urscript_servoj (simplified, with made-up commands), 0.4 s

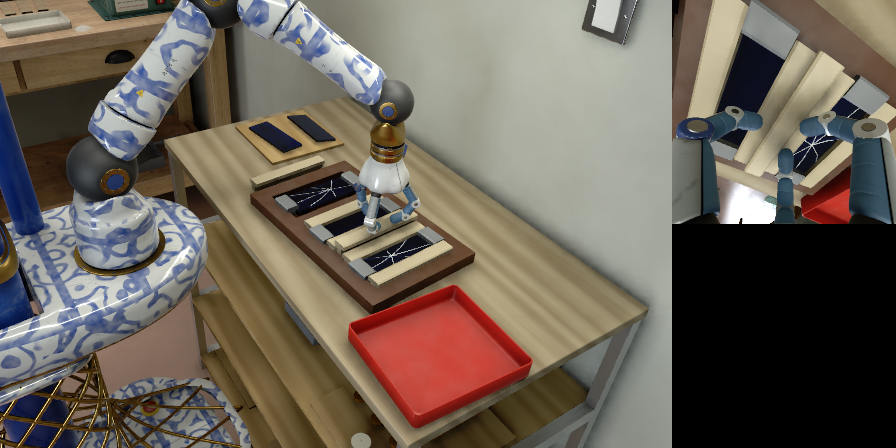R joints -3 38 -42 96 30 58 39, 490 -219 897, 0 1 -100, 2 -100 -1, 42, tips 0 -34 136, 23 14 132, -21 15 130. Torso joints 487. Base. Camera -147 -930 1592, 48 64 -59, 81 -58 3
servoj([-0.0516, 0.6594, -0.7363, 1.6829, 0.5169, 1.0094, 0.6830])
rq_move(180)
set_thumb([0.000, -0.034, 0.136])
set_index([0.023, 0.014, 0.132])
set_middle([-0.021, 0.015, 0.130])
set_torso([0.487])
set_base([0.000, 0.000, 0.0000])

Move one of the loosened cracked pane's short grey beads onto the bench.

servoj([-0.2739, 0.6435, -0.7651, 1.6670, 0.5100, 1.0469, 0.8925])
rq_move(166)
set_thumb([0.000, -0.032, 0.134])
set_index([0.029, 0.017, 0.134])
set_middle([-0.028, 0.017, 0.133])
set_base([0.000, 0.000, 0.0001])
